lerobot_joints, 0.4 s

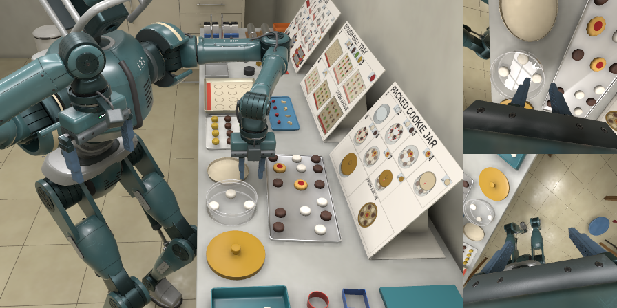R joints 127 57 -87 116 -55 110 -114, 324 -230 330, 0 0 -100, 0 -100 0, 110. L joints 94 40 -96 111 -88 86 20, 418 137 101, 0 0 -100, 77 63 0, 38. Torso joints 337. Base. Camera 886 -596 821, -47 65 -60, 80 60 1
{"right_j1.pos": 126.9, "right_j2.pos": 57.1, "right_j3.pos": -86.9, "right_j4.pos": 116.4, "right_j5.pos": -55.1, "right_j6.pos": 110.1, "right_j7.pos": -113.6, "right_grip.pos": 100, "left_j1.pos": 94.2, "left_j2.pos": 40.1, "left_j3.pos": -95.5, "left_j4.pos": 111.0, "left_j5.pos": -88.1, "left_j6.pos": 86.2, "left_j7.pos": 20.0, "left_grip.pos": 35, "t1.pos": 337.0, "forward.pos": 0.0, "left.pos": 0.0, "turn_left.pos": 0.0}

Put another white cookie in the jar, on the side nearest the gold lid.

{"right_j1.pos": 126.9, "right_j2.pos": 57.0, "right_j3.pos": -86.9, "right_j4.pos": 116.4, "right_j5.pos": -55.1, "right_j6.pos": 110.1, "right_j7.pos": -113.6, "right_grip.pos": 100, "left_j1.pos": 91.8, "left_j2.pos": 36.6, "left_j3.pos": -95.3, "left_j4.pos": 89.9, "left_j5.pos": -88.7, "left_j6.pos": 85.8, "left_j7.pos": 2.5, "left_grip.pos": 35, "t1.pos": 337.1, "forward.pos": -0.1, "left.pos": 0.0, "turn_left.pos": 0.0}
